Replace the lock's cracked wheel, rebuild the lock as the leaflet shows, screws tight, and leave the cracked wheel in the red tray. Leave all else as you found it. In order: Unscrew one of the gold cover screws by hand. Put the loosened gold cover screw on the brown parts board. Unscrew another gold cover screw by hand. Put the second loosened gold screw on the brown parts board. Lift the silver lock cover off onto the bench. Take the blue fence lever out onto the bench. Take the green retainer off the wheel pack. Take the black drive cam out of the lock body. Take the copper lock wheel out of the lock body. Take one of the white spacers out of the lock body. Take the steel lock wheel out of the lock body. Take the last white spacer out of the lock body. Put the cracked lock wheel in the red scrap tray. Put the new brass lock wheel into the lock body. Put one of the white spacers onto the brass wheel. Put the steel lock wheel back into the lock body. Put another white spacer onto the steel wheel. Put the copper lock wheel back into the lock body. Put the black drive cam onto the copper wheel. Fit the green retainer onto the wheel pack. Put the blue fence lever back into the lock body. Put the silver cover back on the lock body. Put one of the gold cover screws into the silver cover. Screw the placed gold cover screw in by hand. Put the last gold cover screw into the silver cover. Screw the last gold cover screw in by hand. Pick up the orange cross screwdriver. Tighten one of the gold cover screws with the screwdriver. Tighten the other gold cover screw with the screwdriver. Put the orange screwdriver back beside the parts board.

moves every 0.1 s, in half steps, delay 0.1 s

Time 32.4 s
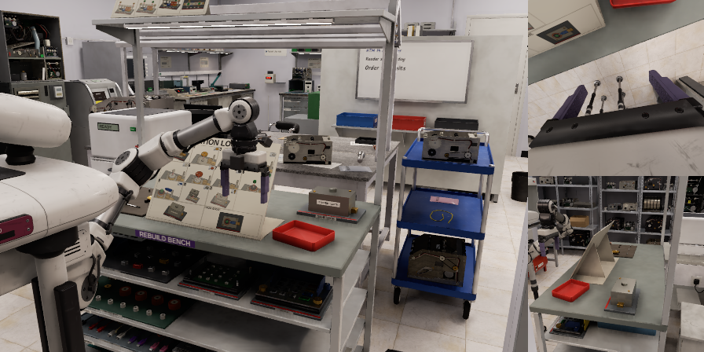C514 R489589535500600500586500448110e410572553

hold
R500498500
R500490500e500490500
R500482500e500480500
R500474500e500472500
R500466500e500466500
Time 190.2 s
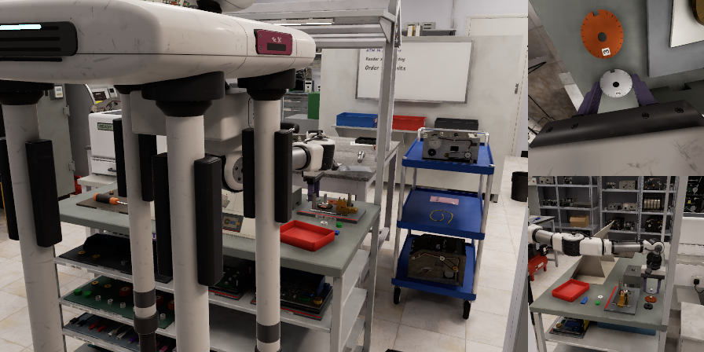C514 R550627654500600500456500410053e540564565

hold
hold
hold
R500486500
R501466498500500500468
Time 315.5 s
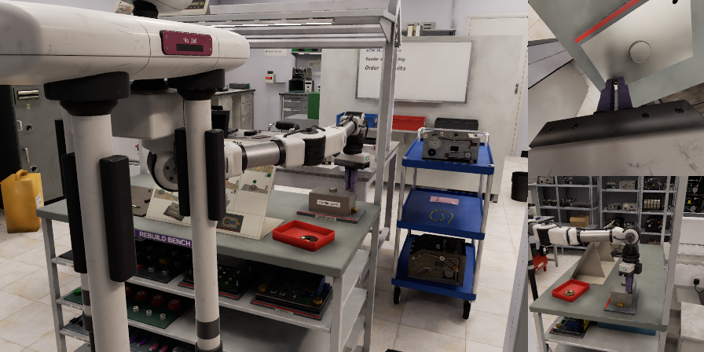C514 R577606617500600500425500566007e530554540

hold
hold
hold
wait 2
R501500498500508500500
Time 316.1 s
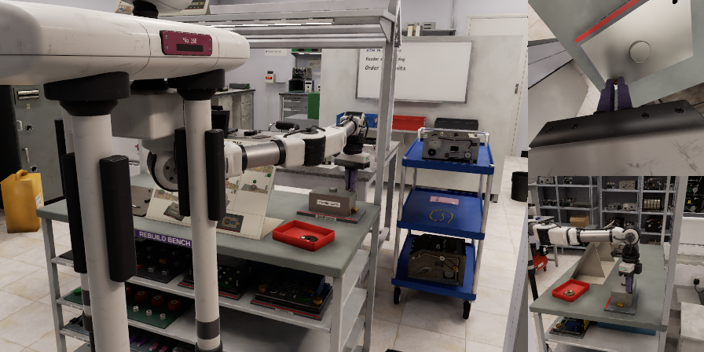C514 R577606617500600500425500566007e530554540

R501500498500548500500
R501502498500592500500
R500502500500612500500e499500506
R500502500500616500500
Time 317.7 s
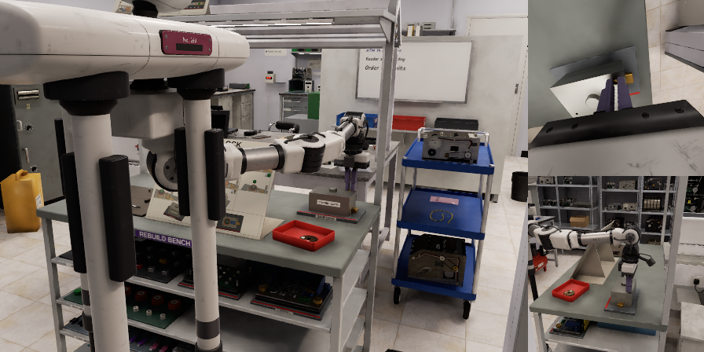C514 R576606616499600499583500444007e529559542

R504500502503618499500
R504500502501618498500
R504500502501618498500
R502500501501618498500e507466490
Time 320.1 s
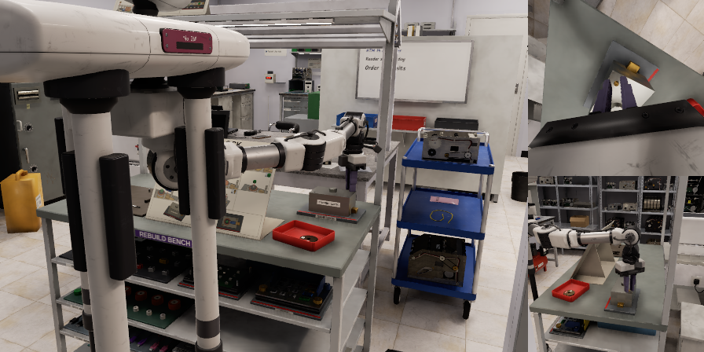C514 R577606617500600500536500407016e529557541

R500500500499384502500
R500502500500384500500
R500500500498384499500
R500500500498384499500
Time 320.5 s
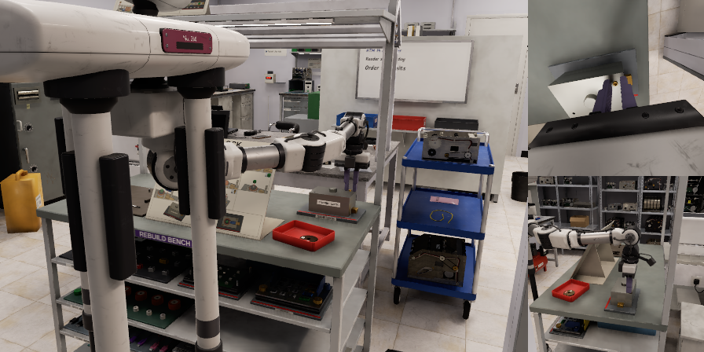C514 R577606617500600500595500469016e529558541

R500500500500384500500
R500500500499382502500
R500500500497382501500
R500500500498384499500
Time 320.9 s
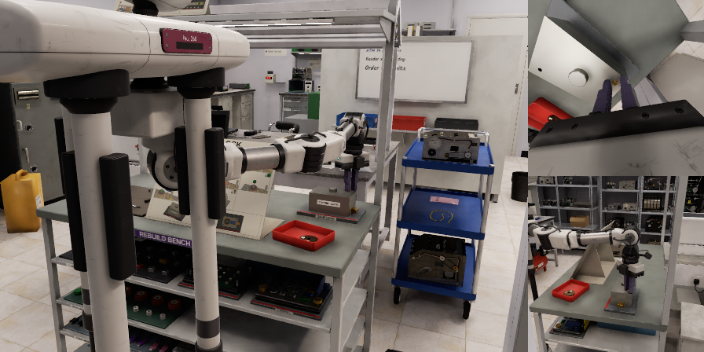C514 R577606616500600500584500554016e529558541

R500500500500384500500
R500500500499384502500
R500500500499384502500
R500500500500382500500
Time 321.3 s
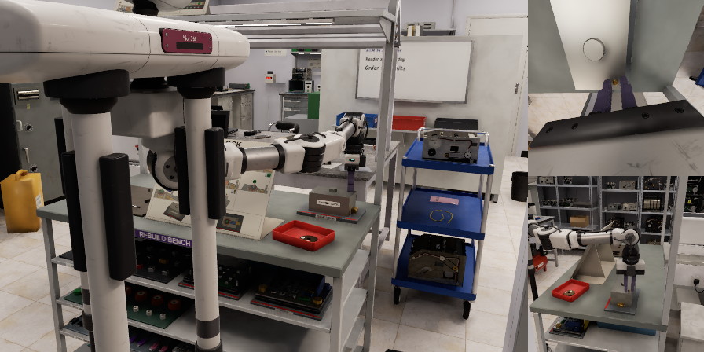C514 R577606616500600500511500599016e529558541

R500500500500382500500
R500498500500392500484
R500498500500434500500
R501500498500478500500
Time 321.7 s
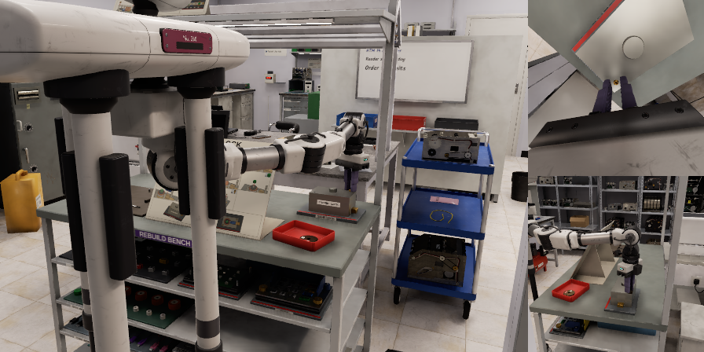C514 R577606617500600500432500573016e529558541

Re502466496
Re502466496
Re502466496
hold
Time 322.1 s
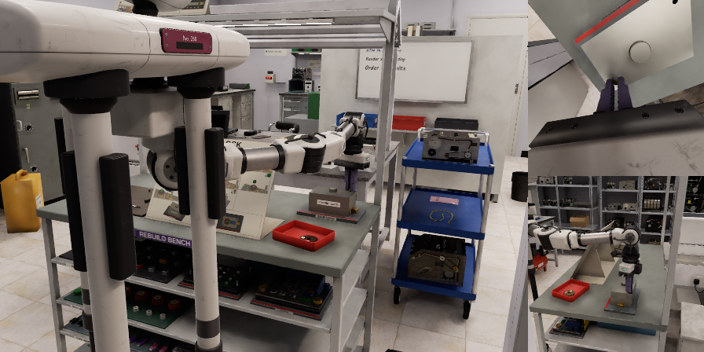C514 R577606617500600500425500566008e529559541

R503500499
hold
hold
R502500501500550500500
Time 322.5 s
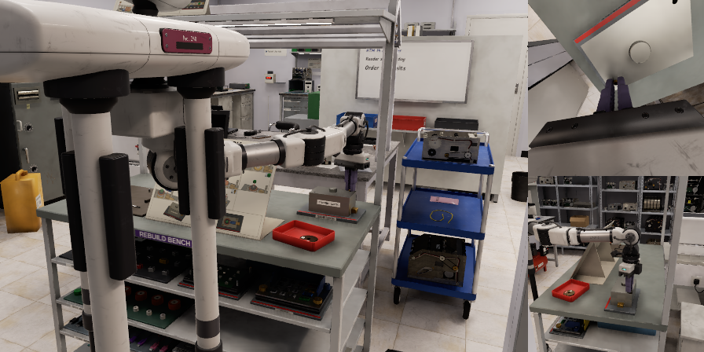C514 R577606617500600500425500566007e529554540

R502502501500598500500
R502502501501616498500e500498500
R502500501501618498500
R502500501501618498500
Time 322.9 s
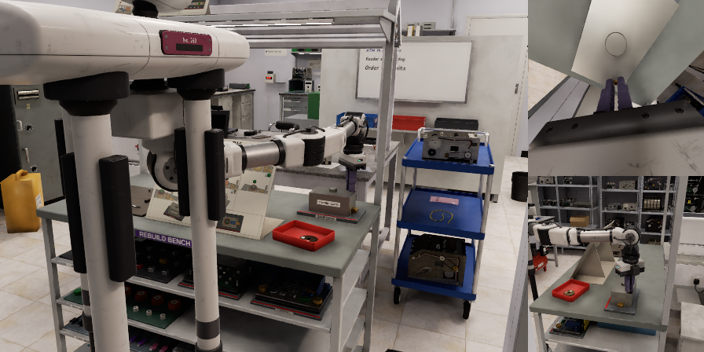C514 R577606617500600500484500599007e529555541

R502500501501618498500
R502500501501618498500e500500500
R501500503501618498500
R501500503501618498500
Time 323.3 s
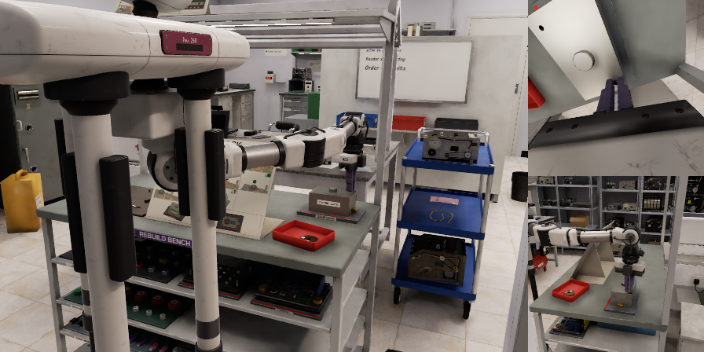C514 R577606616500600500566500575007e529555540

R501500503503618499500e500502500
R503500503503620499500
R503500503501620498500
R503500503501618498500
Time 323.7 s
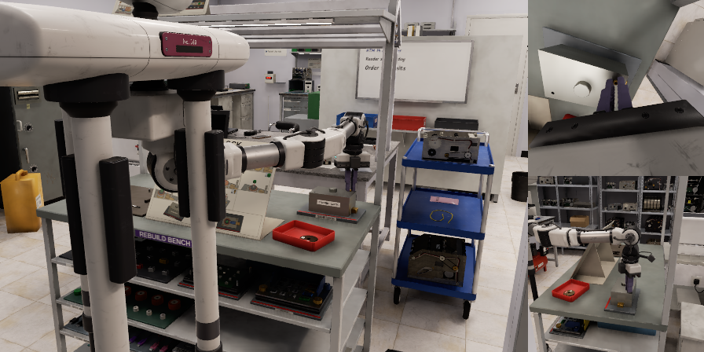C514 R576606616499600499600501496007e529556541

R503500503502618496500
R503500503502618496500
R503500503503618497500
R504500502503618499500
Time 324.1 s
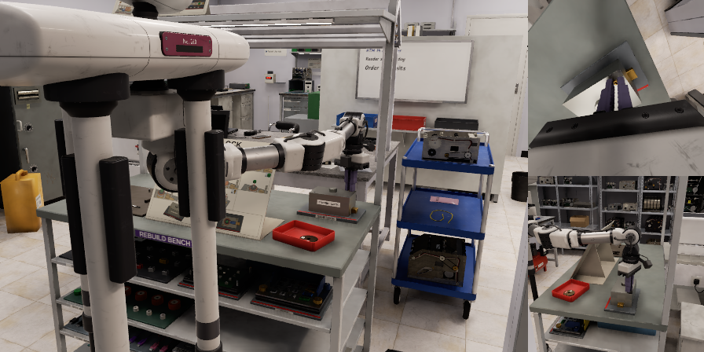C514 R576606616500600499561500421007e529557541

R504500502503618499500
R504500502501620498500e503482497
R504500502501620498500
R504500502502618496500
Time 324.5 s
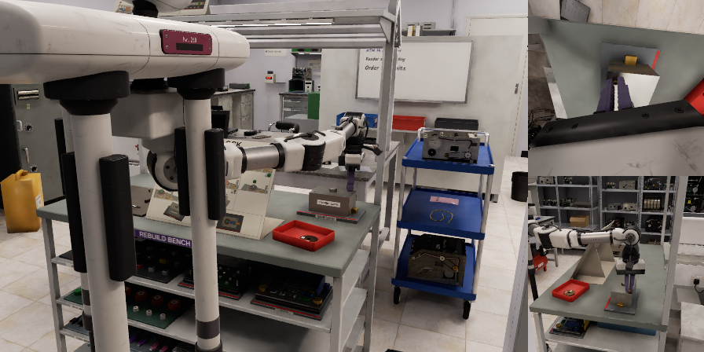C514 R576606617499600500477499403007e529557541

R504500502501618498500e503502499
R504500502501618498500
R504500502501618498500
R504500502501620498500e501500498
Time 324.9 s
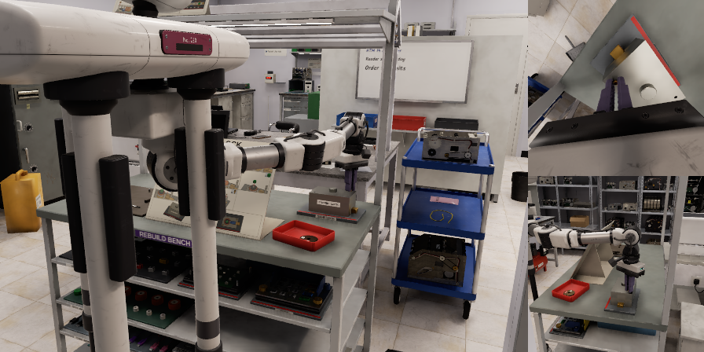C514 R576606617499600500410499456007e529557541

R504500502501612498510
R504500500501568498508
R502500501501516498500
R502500501501456498500
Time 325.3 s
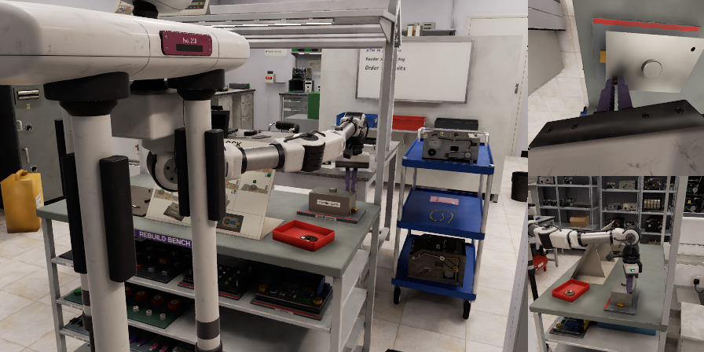C514 R576606617499600500401499517007e529558541

R502500501501408498500e503496497
R502500501500388500500
R502502501500384500500
R500502500500382500500e503496499
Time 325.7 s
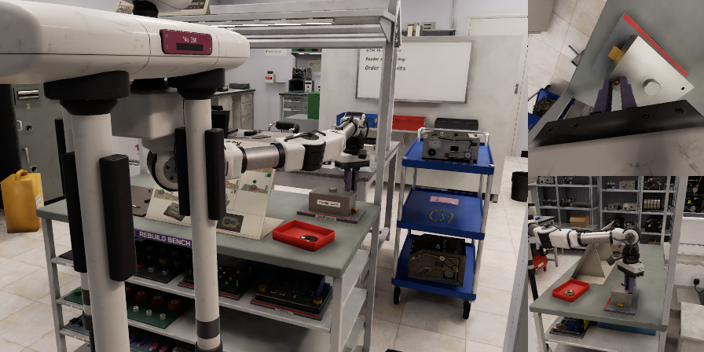C514 R577606617500600500412500452015e529557541

R500500500498382499500
R500498500500384500500
R499500502499384502500
R500500500500384500500
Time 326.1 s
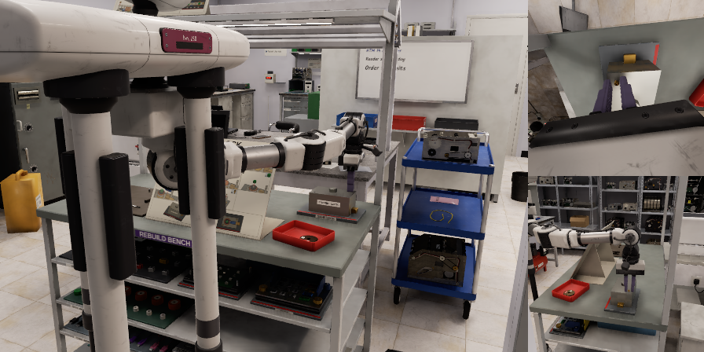C514 R577606617500600500482500402015e529557541

R500500500500382500500
R501500498498382499500
R500502500497384501500
R500502500499384502500
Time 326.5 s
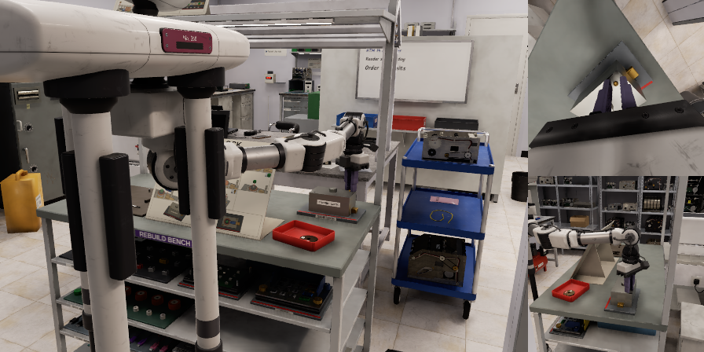C514 R577606617500600500565500424015e529558541

R499500502500384500500
R500498500500384500500
R500500500498382499500
R500500500498382499500
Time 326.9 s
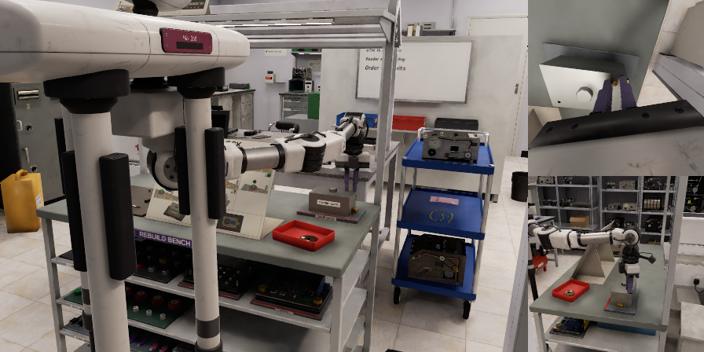C514 R577606617500600500600500502015e529558541

R500500500499384502500
R500500500499384502500
R500500500500384500500
R500500500500384500500
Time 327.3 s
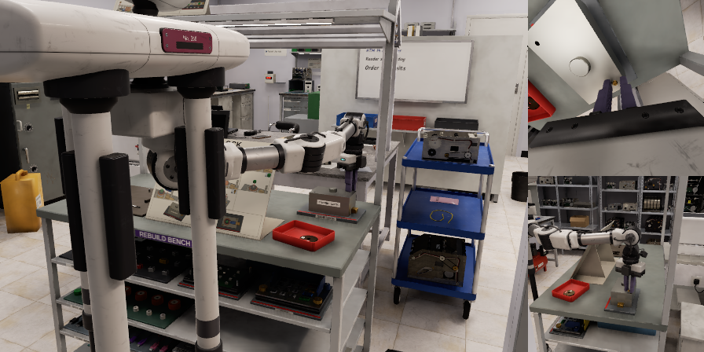C514 R577606617500600500562500579015e529558541

R500500500498384499500
R500500500498382499500
R500500500500382500500
R500500500499384502500
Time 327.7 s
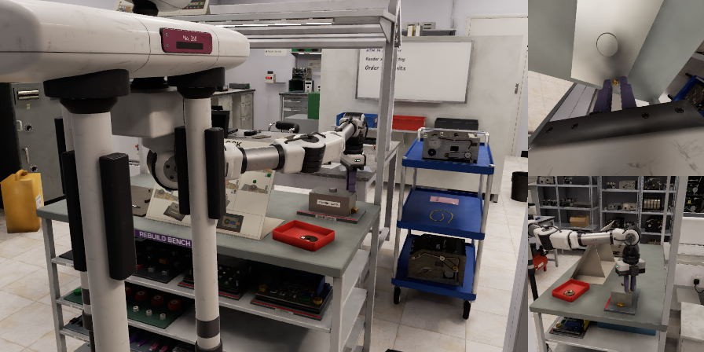C514 R577606617500600500478500598015e529558541

R500500500499392502484
R500498500500432500500
Re503466493
hold
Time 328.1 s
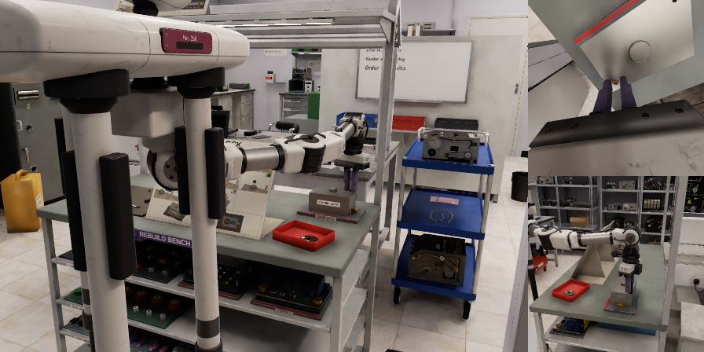C514 R577606617500600500425500566009e529559541

hold
hold
hold
hold
R502498501500550500500
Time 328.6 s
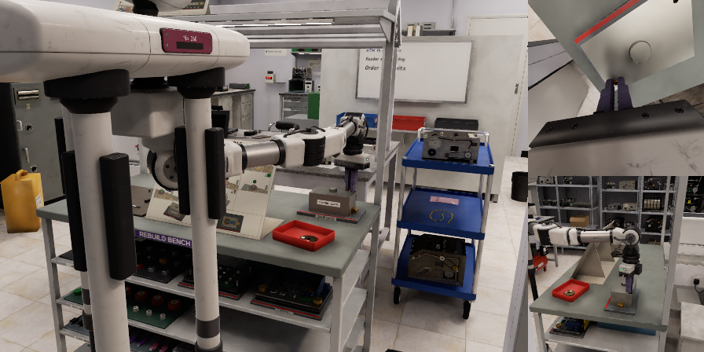C514 R577606617500600500425500566008e529554541

R502498501501598498500
R502498501501616498500e499500497
R502498501501618498500
R502498501501618498500
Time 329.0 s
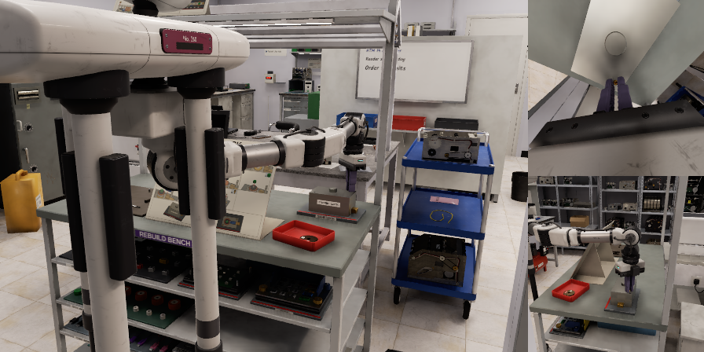C514 R577606617500600500484500599008e529555541

R501498503501618498500
R501498503503618499500
R501498503503618499500
R501498503501618498500
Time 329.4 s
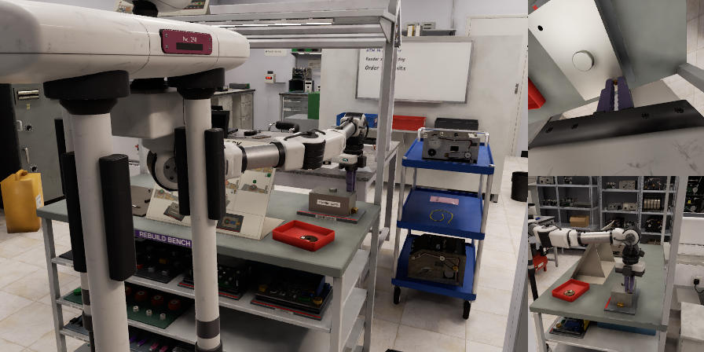C514 R577606616499600500566501575008e529556541

R503498503501618498500
R503498503502618496500
R503498503503618497500
R503498503503618497500
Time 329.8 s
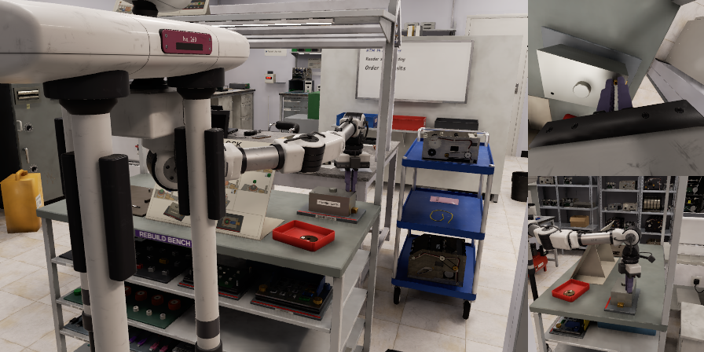C514 R576606616500600499600500496008e529558542

R505498504503618497500
R505498504501618498500
R505498504501618498500
R505498504502618496500
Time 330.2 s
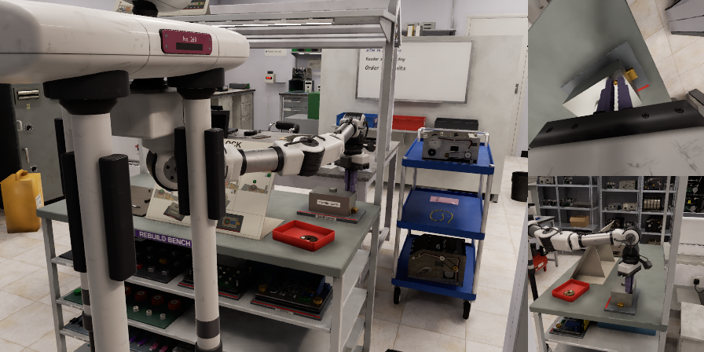C514 R576606616499600499560500420008e528560542

R505498502503618497500
R505498502503618497500
R504498502502618496500e509468489
R504498502502618496500
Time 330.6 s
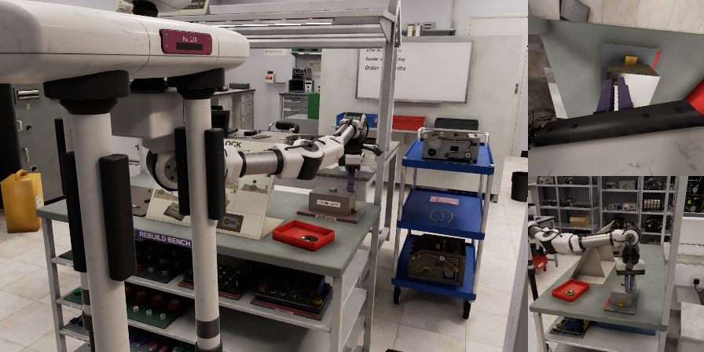C514 R576606616499600500476499403008e528563543

R504498502502618496500
R504498502501618498500e503484499
R504498502501618498500
R504498502501618498500
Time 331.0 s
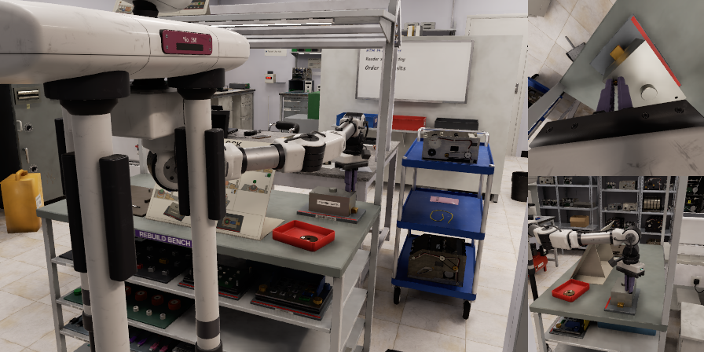C514 R576606617499600500410499457008e529558541

R504498502501610498510e501498498
R504498502501568498508
R504498502501516498500
R504498502501456498500
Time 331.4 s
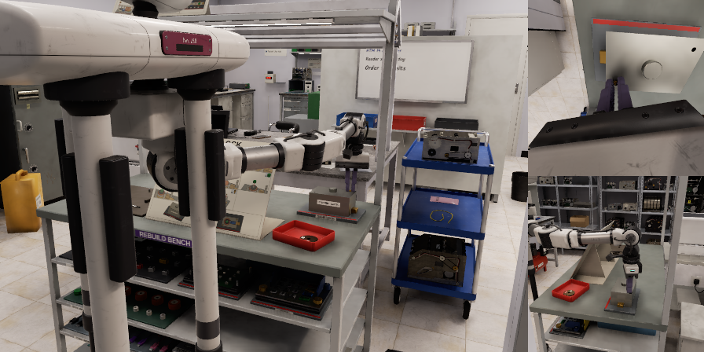C514 R576607617499600499401499517008e529557541

R504498502501408498500
R500500500500388500500
R500502500500384500500e503496497
R500502500500382500500
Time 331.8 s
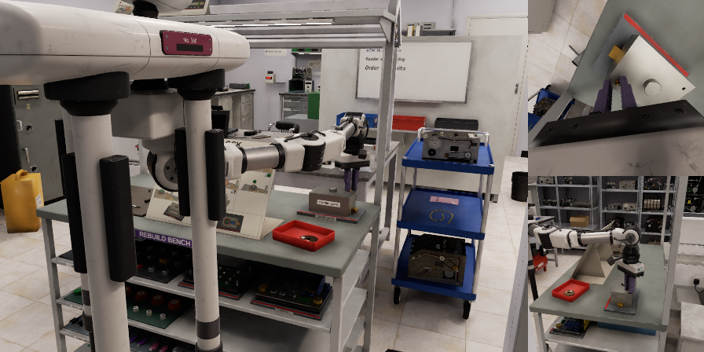C514 R577606617500600500412500452016e529558541

R500500500500382500500
R500500500497384501500e499496502
R500500500497384501500
R499498502499384502500
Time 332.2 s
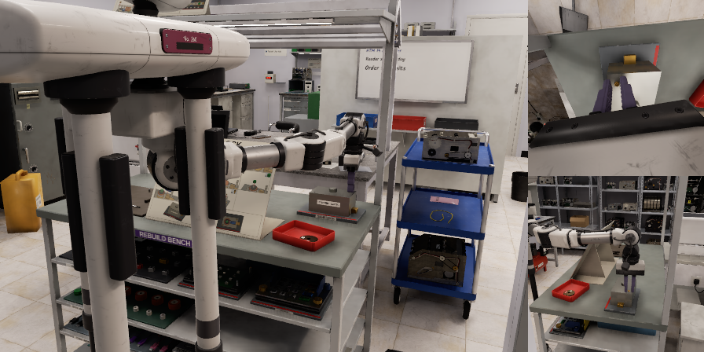C514 R577606617500600500482500402016e529557541

R500500500499384502500
R500500500500382500500
R500500500500382500500
R500500500498384499500
